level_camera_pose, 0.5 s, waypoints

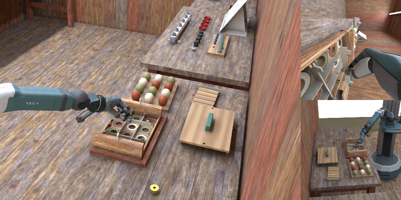R -41 779 1077, 75 65 -13, 28 -13 95, 0, tips 16 41 124, 16 54 125, 7 45 62. Base. Camera 858, 3 54 84, 100 -6 0
R490695519575565487528487595000t500500500i500500500m500500500 B500500500

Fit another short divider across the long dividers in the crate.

R490698519t502510496i501489496
